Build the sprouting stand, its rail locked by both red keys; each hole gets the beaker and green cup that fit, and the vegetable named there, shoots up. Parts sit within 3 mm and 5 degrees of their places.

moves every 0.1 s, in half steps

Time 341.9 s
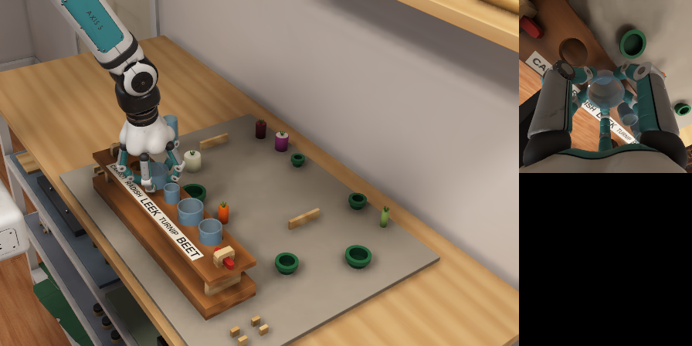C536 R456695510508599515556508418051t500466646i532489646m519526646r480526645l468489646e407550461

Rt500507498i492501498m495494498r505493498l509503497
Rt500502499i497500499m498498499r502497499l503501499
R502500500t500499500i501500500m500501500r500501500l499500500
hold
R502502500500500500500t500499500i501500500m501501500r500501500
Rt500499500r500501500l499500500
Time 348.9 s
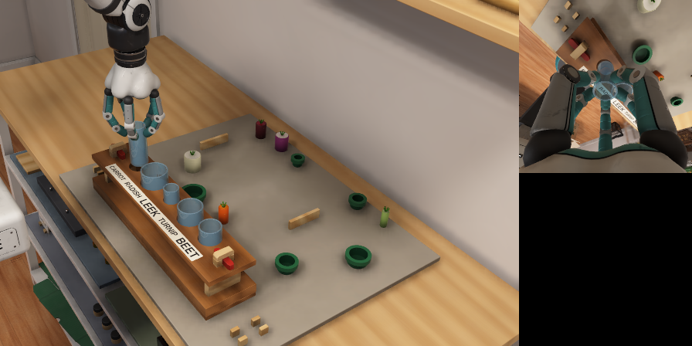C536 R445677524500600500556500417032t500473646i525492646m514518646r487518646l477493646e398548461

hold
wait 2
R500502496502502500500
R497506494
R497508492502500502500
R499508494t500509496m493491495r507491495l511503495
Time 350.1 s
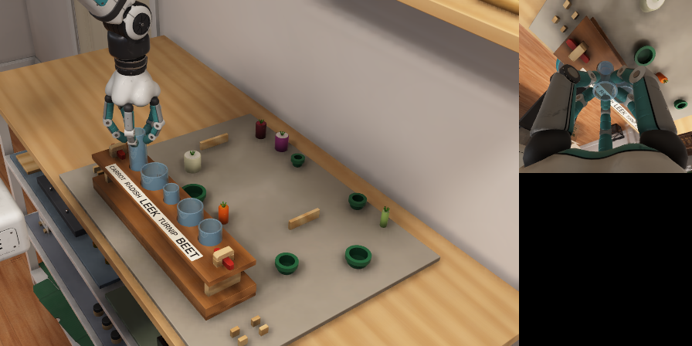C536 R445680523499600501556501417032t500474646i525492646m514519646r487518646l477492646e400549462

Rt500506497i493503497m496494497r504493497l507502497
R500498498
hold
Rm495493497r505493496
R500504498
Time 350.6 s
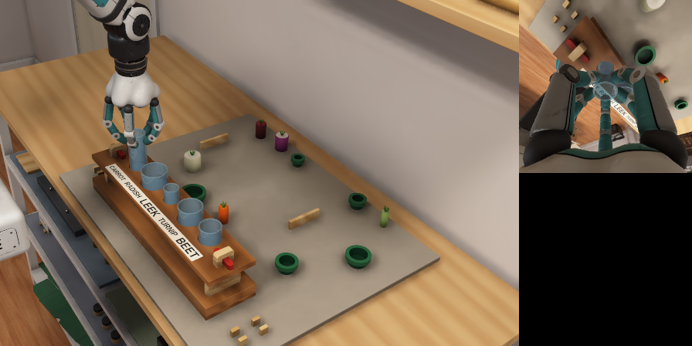C536 R445681523499600501556501417032t500474646i525492646m514519646r487518646l477492646e400549462

R500514498
R500528496
R500540496
R502542498
R502536498
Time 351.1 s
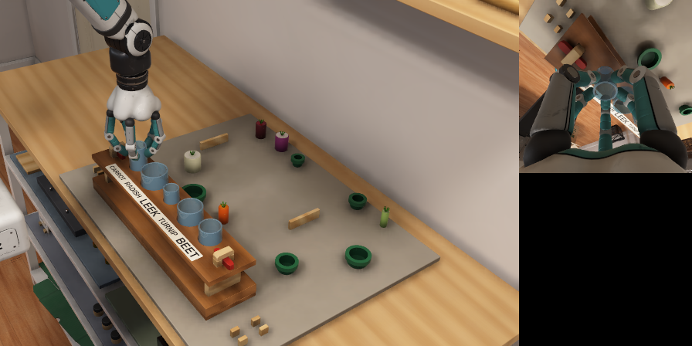C536 R445689523499600501556501417032t500474646i525492646m514519647r487518646l477492646e404552467

R500524498
R500514496
R500506496
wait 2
R500498498t500504498i495502498m497495497r503496497l505502498
R500500498t500501500i499500500m499499500r501499500l501500500
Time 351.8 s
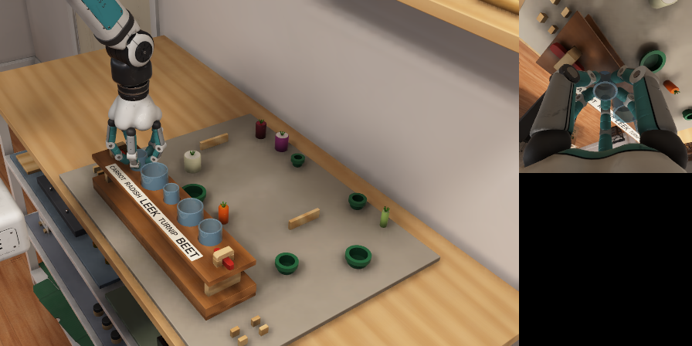C536 R445694523499600501556501417033t500473646i526492646m514519647r487518646l477492647e406553470

Rt500499500i501500500m500501500r500501500l499500500
hold
Rt500499500i501500500m501501500r499501500l499500500
Rt500499500i501500500
Rt500496500i504499500m503503500r498503500l496499500
R500498496r498503500l496498500
Rt500498500i502499500
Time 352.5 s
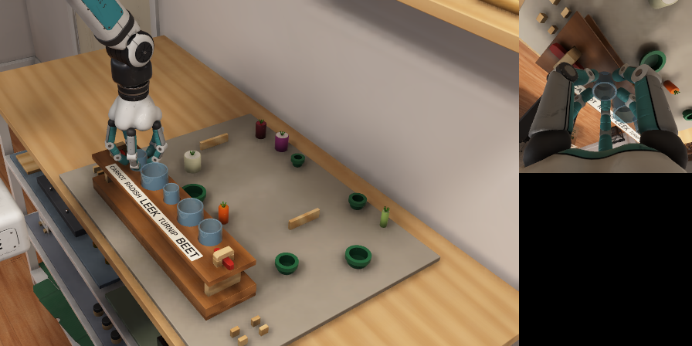C536 R445694523499600501556501417041t500469646i529491646m516522647r485521647l473491647e406553470

Rm502503500r497503500l497499500
R500486496m502503500r497504500
R500470496l498500500
R514458497500488502500t500499500i501500500
R530456499499474506500
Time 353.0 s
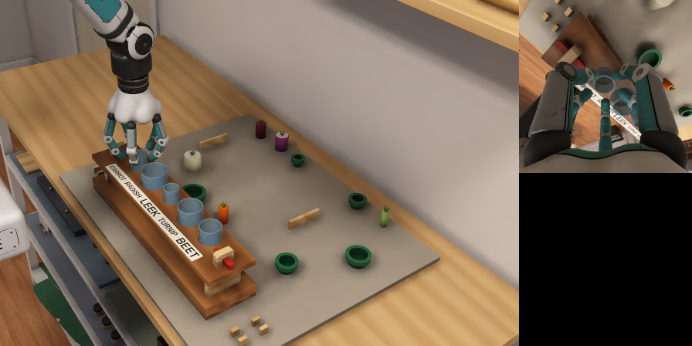C536 R446688523499600501559502419047t500469646i530491646m519525647r481526647l470490647e404552467

R546472501499454510500
R557494502499438512500
R559504502501430514500
R557506502504428516500
R554510500506428517500
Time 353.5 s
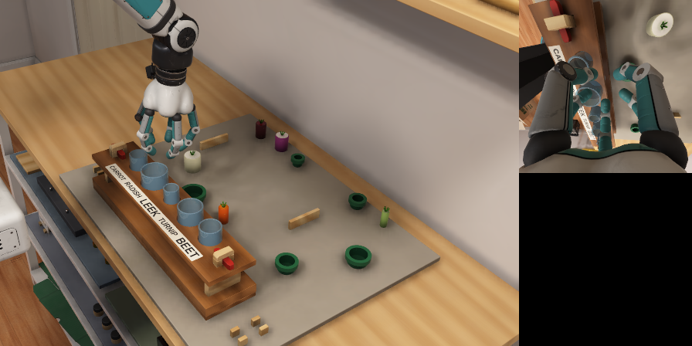C536 R460686524487599497592511463048t500468646i531491646m519526647r481526647l470490647e414557471

R550514501508428517500
R548534501507440513500
R548558501507456511500
R534576498505476506500
R514580499502492502500
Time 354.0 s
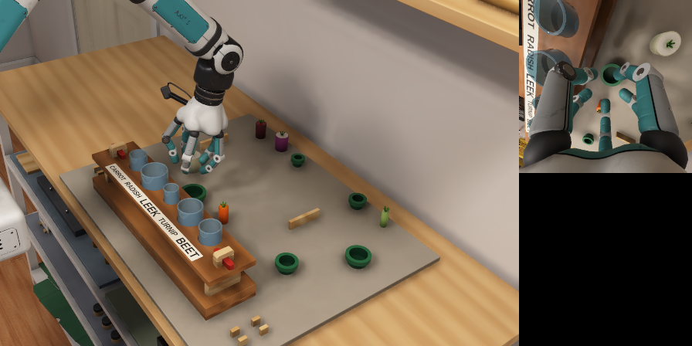C536 R473698525476597494596524511048t500468646i531491646m519526647r481526647l470490647e430570479

R502560498
R500536498502500498500
R500516496
R498506496
hold
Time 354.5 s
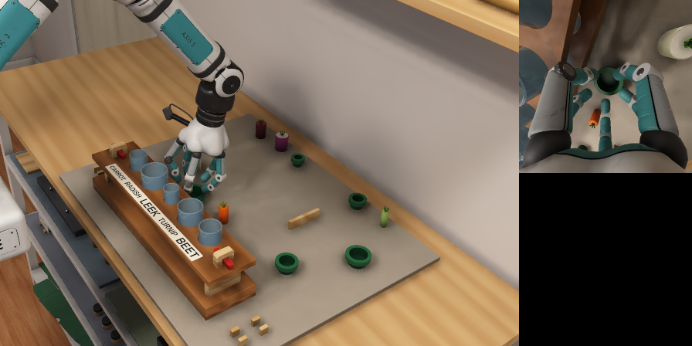C536 R473708525476597495596524511048t500468646i531491646m519526647r481526647l470490647e433575482

hold
Rt500499501i501499501m501501500r499501500l498499500
Rt500495501i505498501m503504500r497504500l495498500
Rt500492500i508497500m505507500r495507500l492497500
Rt500489500i510496500m506509500r494509500l490497500
Rt500489500i511496500m507510500r493510500l489496500
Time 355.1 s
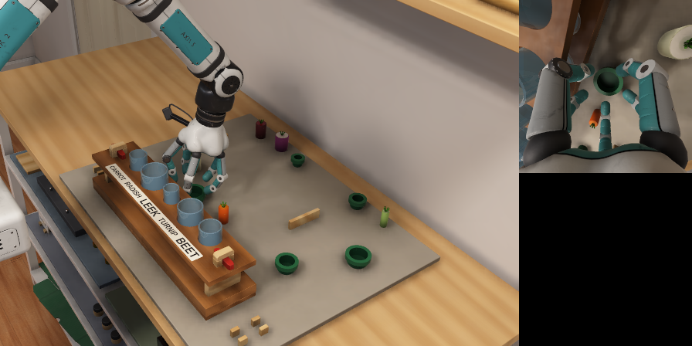C536 R473708525477597495596524511066t500458647i539487647m524533647r476533647l461488647e433575482

Rt500491500i509497500m506508500r494508500l491497500
hold
hold
hold
hold
R500510498t500501500i499501500m499499500r501499500l502501500
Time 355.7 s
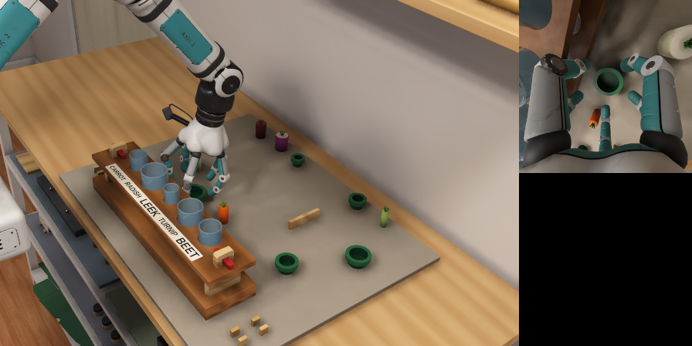C536 R473708525477597495596524511081t500451647i546485647m529539647r471540647l454485647e433575482

R500522498t500505500i495502500m497496500r503496500l505502500
R500526498m496496500
R500526496t500505500i495502500m496496500r503495500l506502500
R500520496t500505500i495502500m496495500r503495500l506502500
R500514498t500505500i495502500m497495500r503495500l506502500
